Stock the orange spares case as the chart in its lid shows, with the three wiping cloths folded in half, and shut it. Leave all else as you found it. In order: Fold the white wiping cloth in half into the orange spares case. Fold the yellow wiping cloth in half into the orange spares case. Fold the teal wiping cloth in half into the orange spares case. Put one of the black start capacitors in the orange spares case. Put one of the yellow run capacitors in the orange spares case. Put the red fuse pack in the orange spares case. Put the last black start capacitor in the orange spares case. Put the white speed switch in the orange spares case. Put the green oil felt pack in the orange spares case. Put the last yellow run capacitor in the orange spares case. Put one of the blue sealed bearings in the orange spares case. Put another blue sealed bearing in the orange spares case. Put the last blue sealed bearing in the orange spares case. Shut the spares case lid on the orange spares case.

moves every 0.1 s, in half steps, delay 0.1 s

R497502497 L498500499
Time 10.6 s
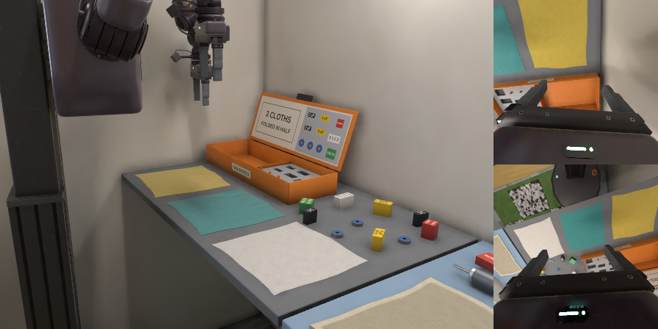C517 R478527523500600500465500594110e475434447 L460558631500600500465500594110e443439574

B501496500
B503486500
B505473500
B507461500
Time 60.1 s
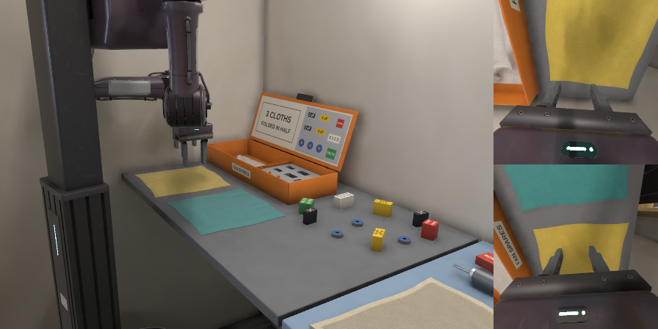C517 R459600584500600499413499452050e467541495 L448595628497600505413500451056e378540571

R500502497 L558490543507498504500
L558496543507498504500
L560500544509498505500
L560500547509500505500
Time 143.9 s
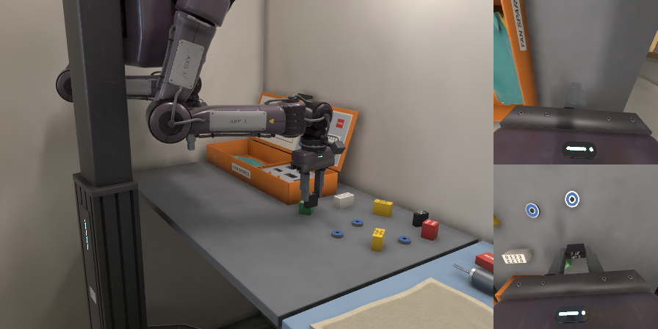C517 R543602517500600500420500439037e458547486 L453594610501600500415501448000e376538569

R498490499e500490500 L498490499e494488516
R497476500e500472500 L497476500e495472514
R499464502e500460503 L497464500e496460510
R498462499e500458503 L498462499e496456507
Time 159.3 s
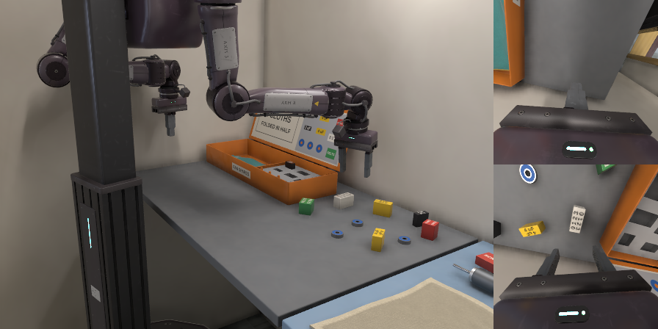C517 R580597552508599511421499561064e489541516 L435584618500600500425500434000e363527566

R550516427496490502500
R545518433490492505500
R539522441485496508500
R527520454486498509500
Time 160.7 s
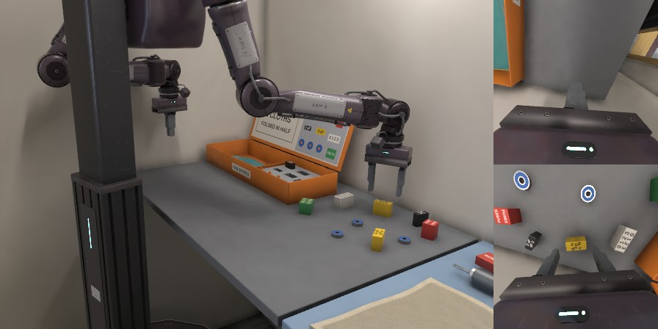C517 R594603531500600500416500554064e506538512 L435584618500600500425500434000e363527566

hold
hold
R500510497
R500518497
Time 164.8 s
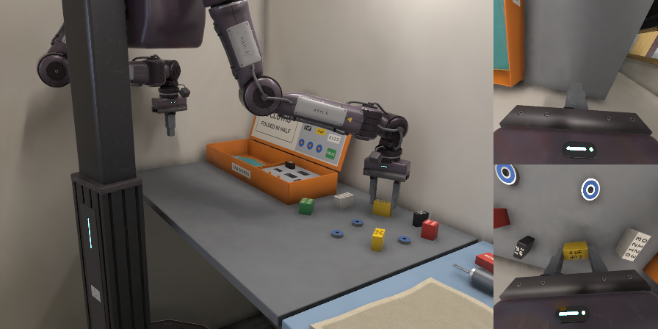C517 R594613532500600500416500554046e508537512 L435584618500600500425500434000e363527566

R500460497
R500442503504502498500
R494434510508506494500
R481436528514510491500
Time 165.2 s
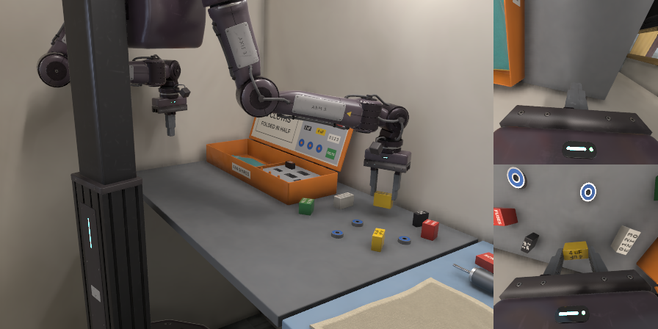C517 R594604532500600501416500555046e506538512 L435584618500600500425500434000e363527566

R466446548516512490500
R460466555512514492500
R456486557505514497500
R453496560501514498500
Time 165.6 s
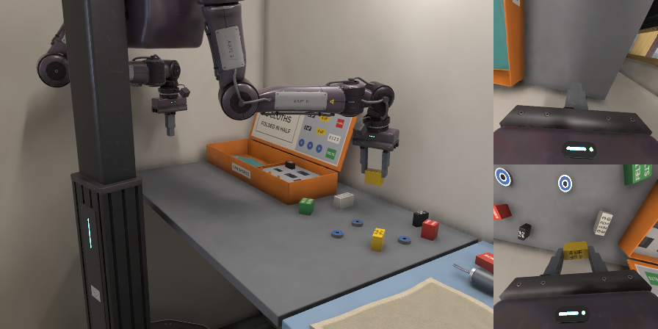C517 R586592543509599511423500563046e492540516 L435584618500600500425500434000e363527566

R452498561500514500500 L501500496
R450500563502514501500
R449502562502512501500
R450502560500512500500
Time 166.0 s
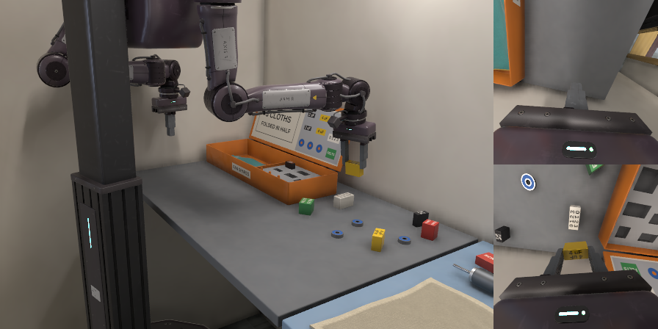C517 R576591556510599510429500571046e487541514 L435584618500600500425500434000e363527566

R450504560500514500500
R452504559502514501500
R453504560502514501500
R452506561499512502500
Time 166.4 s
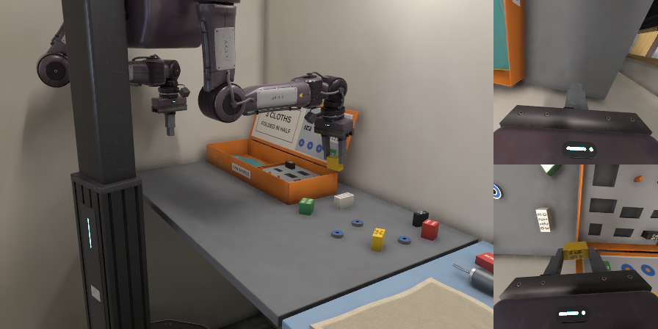C517 R565591570511599509437500578046e486541511 L435584618500600500425500434000e363527566

R450510560497512503500
R449514559499512504500
R451518556498510506500
R458526548494506510500
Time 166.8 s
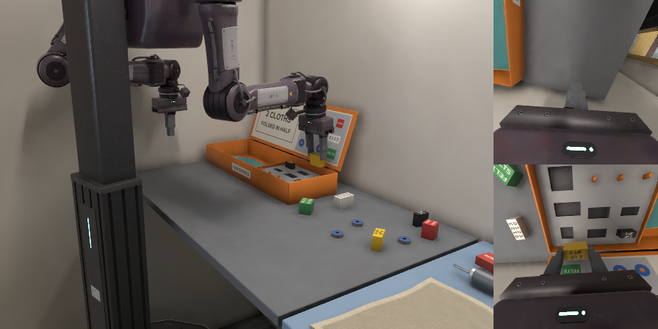C517 R554593584510599506445500583046e489541512 L435584618500600500425500434000e363527566

R464532538492502515500
R477532520495500512500
R490526505498500506500
R500516497
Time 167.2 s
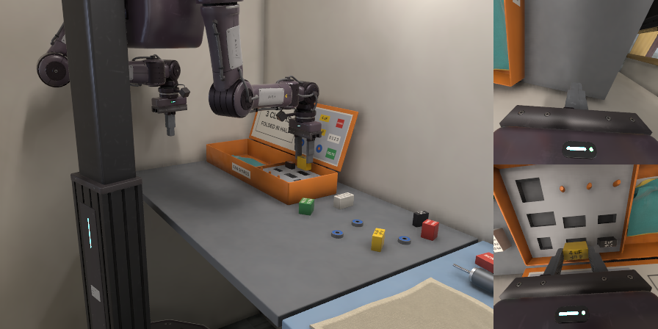C517 R546599593501600501447500585046e491540519 L435584618500600500425500434000e363527566

R500506497
hold
hold
hold
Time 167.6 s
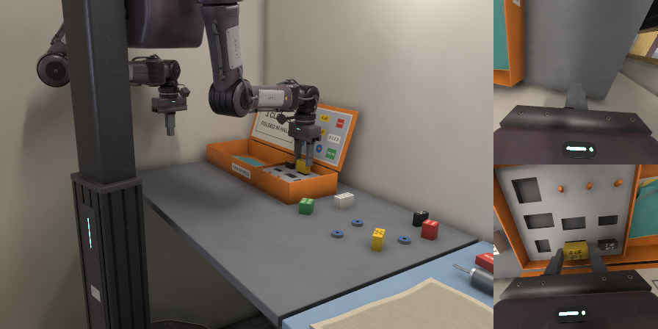C517 R546601593501600500447500585046e491540520 L435584618500600500425500434000e363527566

R500502497500500503500
R501504498
hold
R500504497
R498506496
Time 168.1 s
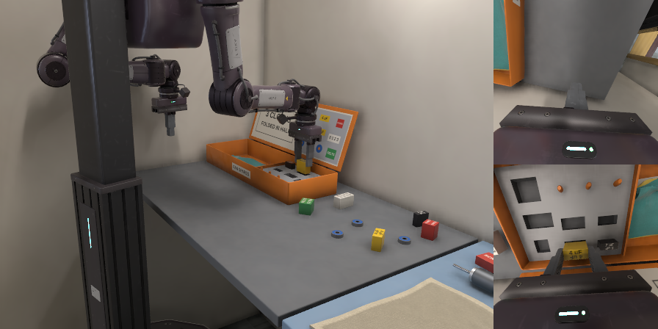C517 R546602593499600500447500585046e491540521 L435584618500600500425500434000e363527566

R498506496
R500506497
R501508498
R501510498
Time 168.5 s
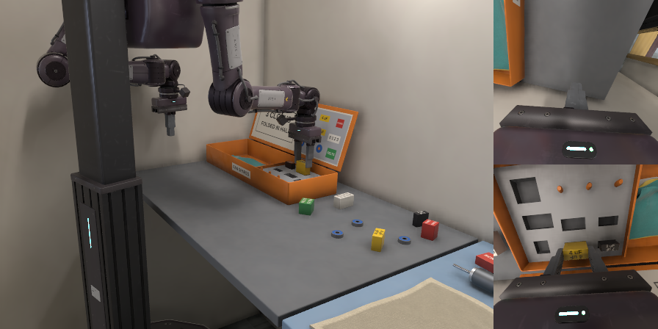C517 R546603593499600500447500585046e491540521 L435584618500600500425500434000e363527566

R500512497
R500510497
R500510497
R500508497
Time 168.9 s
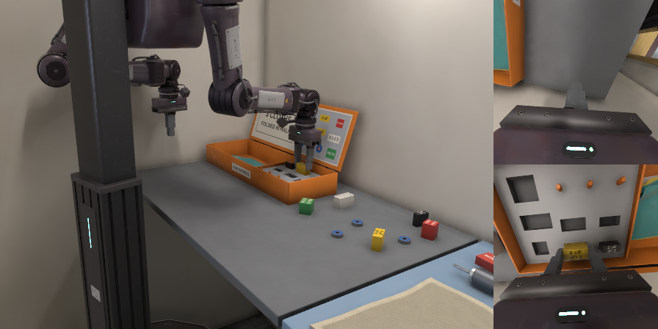C517 R546605593499600500447500585046e491540522 L435584618500600500425500434000e363527566

R500508497
R500508497
hold
R498504499
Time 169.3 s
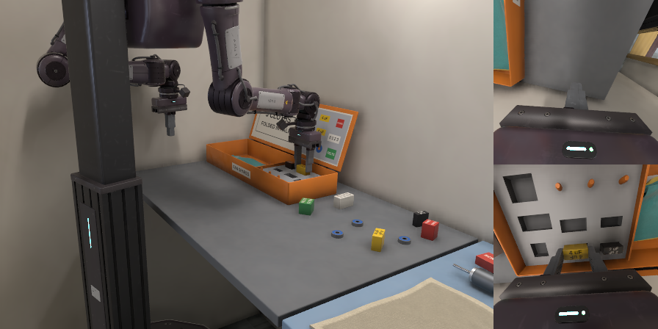C517 R546606593499600500447500585046e490540522 L435584618500600500425500434000e363527566

R498506499
hold
hold
R500504497500500500510
R500504497500500500507
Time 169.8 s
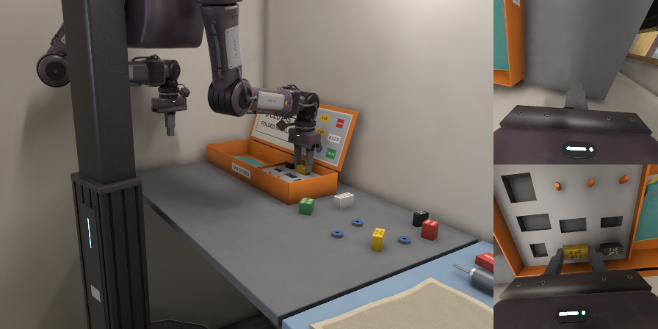C517 R546607593500600500447500585046e490540522 L435584618500600500425500434000e363527566

hold
hold
hold
hold
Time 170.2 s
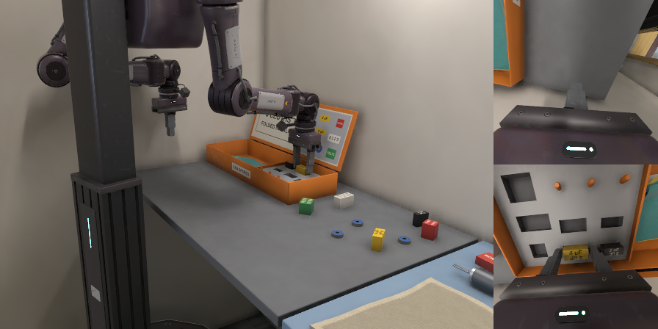C517 R546607593500600500447500585056e490540522 L435584618500600500425500434000e363527566

hold
hold
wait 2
R500496497
R500488497
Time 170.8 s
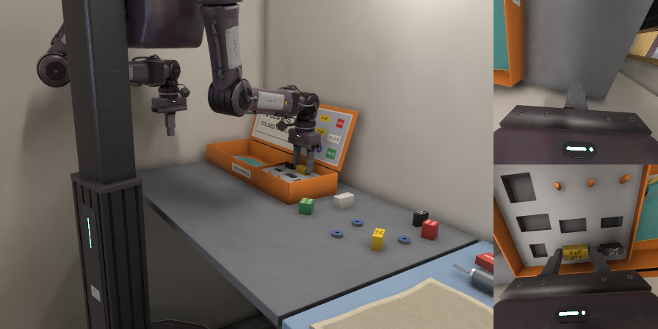C517 R546606593500600500447500585053e490540522 L435584618500600500425500434000e363527566

R500482497
R500478497
R500478497
R500480497
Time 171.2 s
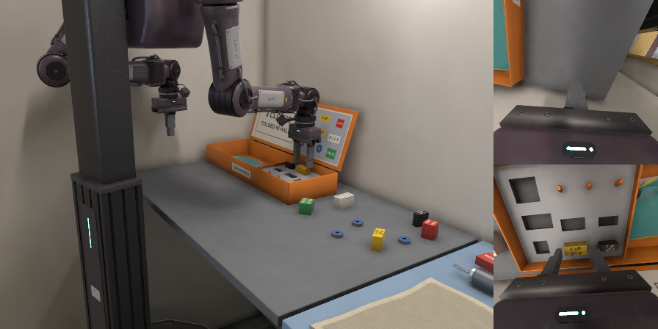C517 R546602593500600500447500585053e491540521 L435584618500600500425500434000e363527566

R500486497
hold
hold
hold
R513498482503506497496
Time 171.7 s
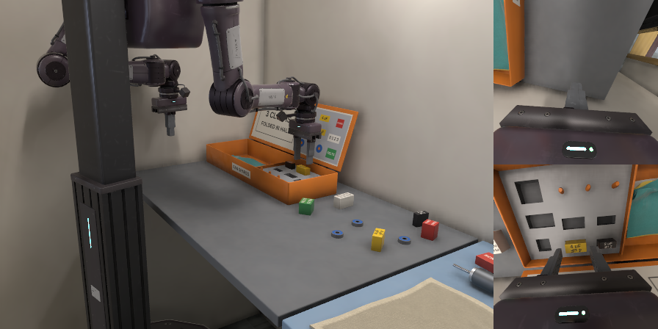C517 R546599593500600500447500585053e491540520 L435584618500600500425500434000e363527566

R526494464502512494500
R539492446505520491500
R548492436506524487500
R551494430506526487500
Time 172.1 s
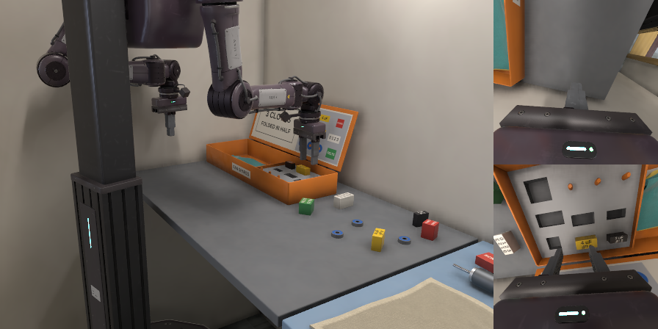C517 R551598586504600502455500590049e490541516 L435584618500600500425500434000e363527566

R551494430505526488500
R549496431502528494500
R549500431502530501500
R548502430500530503500
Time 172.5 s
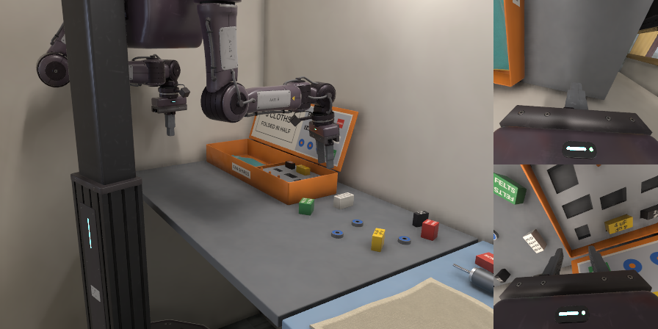C517 R562596571513599504475500597049e488541509 L435584618500600500425500434000e363527566

R548500430499530504500
R549500429499530504500
R548500427500530503500
R546502429500528503500
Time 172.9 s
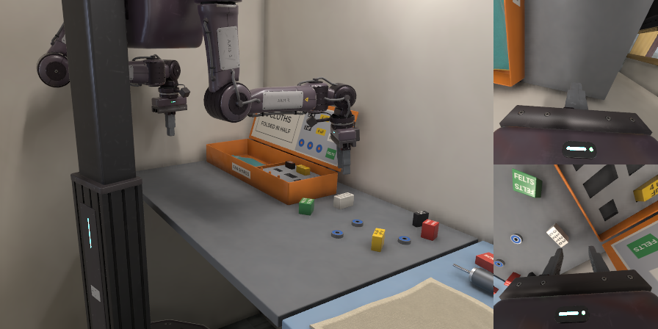C517 R573596556510600501498499600049e490541510 L435584618500600500425500434000e363527566

R548500430500528503500
R549502429499530504500
R548504430500530503500
R546504429502528504500
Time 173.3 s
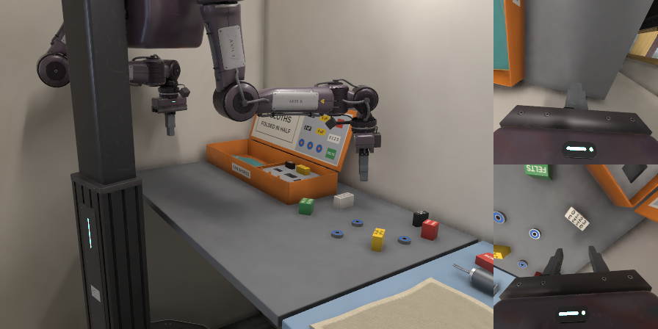C517 R583596540507600499521500598049e495540511 L435584618500600500425500434000e363527566

R546504429502528504500
R548506430502528504500
R549508429502526504500
R546510429502526504500
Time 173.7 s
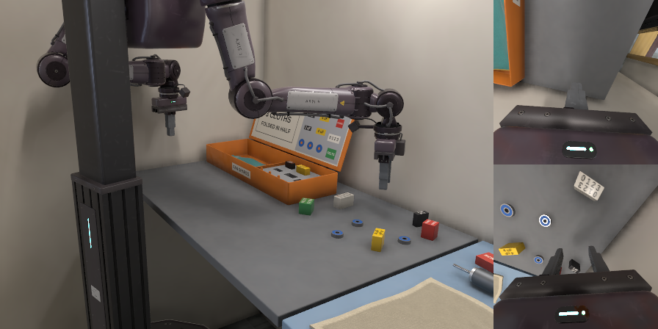C517 R594597525503600499542499591049e504538513 L435584618500600500425500434000e363527566

R546512429502528504500
R548512430500524503500
R546512432502520501500
R541516438500516500500
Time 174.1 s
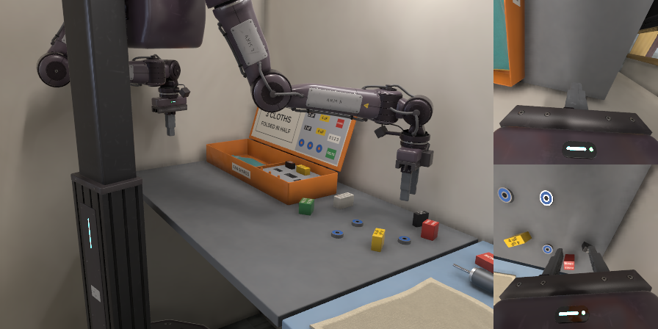C517 R605599508500600500561500580049e519532511 L435584618500600500425500434000e363527566

R536518447500510500500
R527516460500506500500
R518512470
R509508484
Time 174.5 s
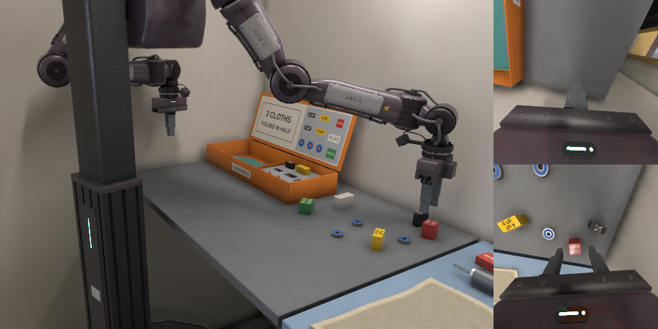C517 R612602498499600501566500575049e526528509 L435584618500600500425500434000e363527566

hold
hold
R500510500
R500520500500502500500
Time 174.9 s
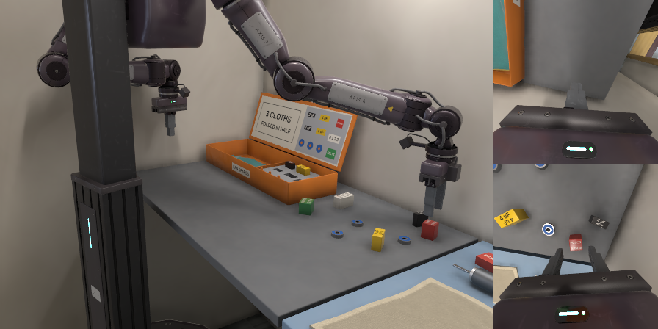C517 R613602497500600500566500575049e528527508 L435584618500600500425500434000e363527566

R501528498
R503534497
R501532496500500497500
R501528496
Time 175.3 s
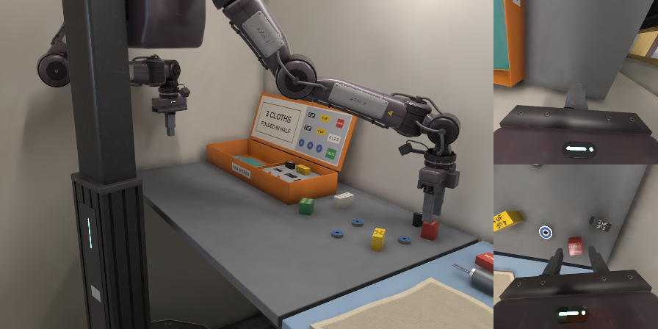C517 R613608497499600500567500574049e530526509 L435584618500600500425500434000e363527566

R500524497
R501516498
hold
hold
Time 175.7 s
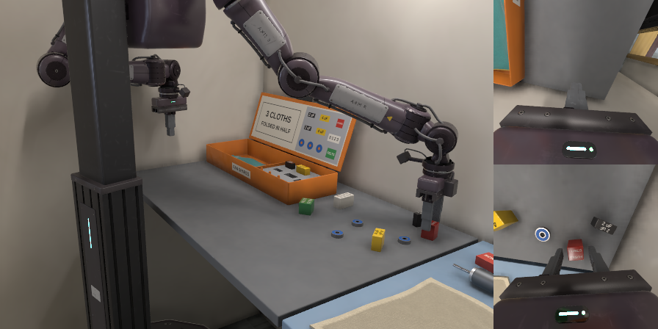C517 R613612497501600500567500574049e531525509 L435584618500600500425500434000e363527566

hold
R500504497500500500497
hold
hold
R503504497500500500497
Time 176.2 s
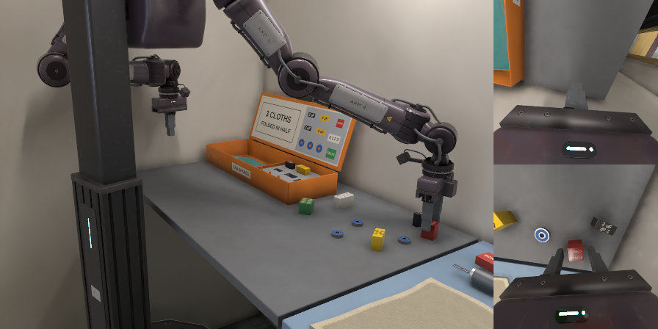C517 R613612497501600500567500574046e531525509 L435584618500600500425500434000e363527566

hold
R501504496500500500497
R500504497
R500502497502500501497
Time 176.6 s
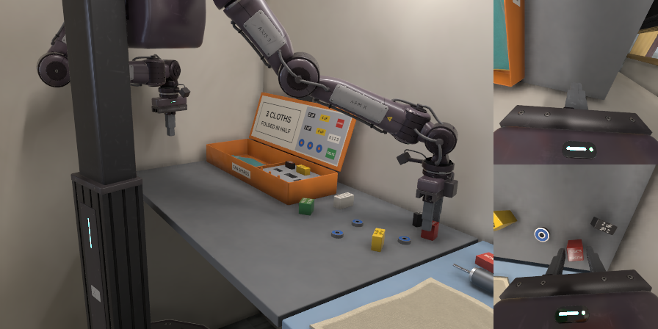C517 R613612497501600500567500574041e531525509 L435584618500600500425500434000e363527566

hold
R503504497500500500497
hold
R501504498500500500497
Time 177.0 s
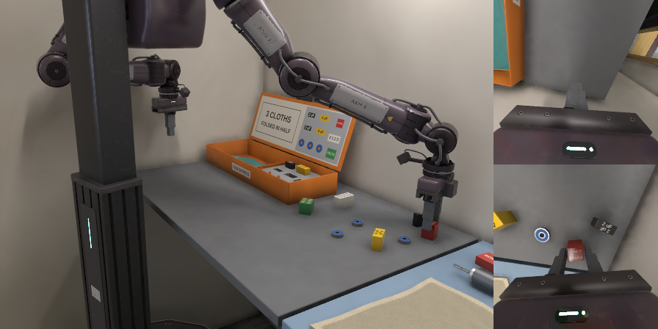C517 R613612497500600500567500574035e531525508 L435584618500600500425500434000e363527566

hold
R500502497500500500497
hold
R501504496500500500497
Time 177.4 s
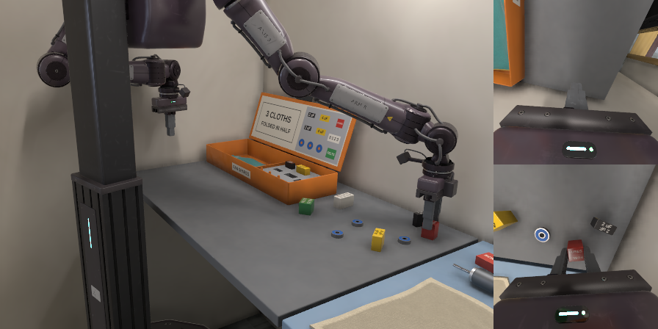C517 R613612497500600500567500574030e531525509 L435584618500600500425500434000e363527566

hold
hold
R501504498
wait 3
R501482496
R501458496
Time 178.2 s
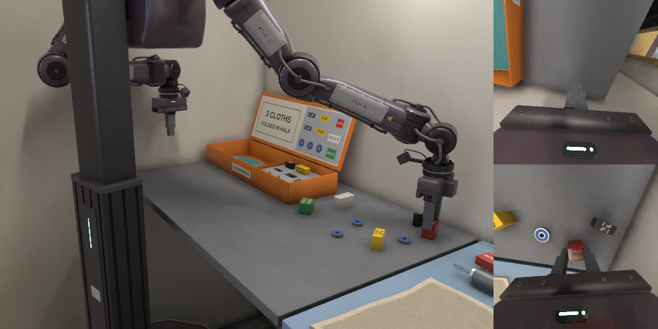C517 R613612497501600500567500574030e531525509 L435584618500600500425500434000e363527566

R499444502500494500500
R492438509500486500500
R478442528502476501500
R464450548502468501500
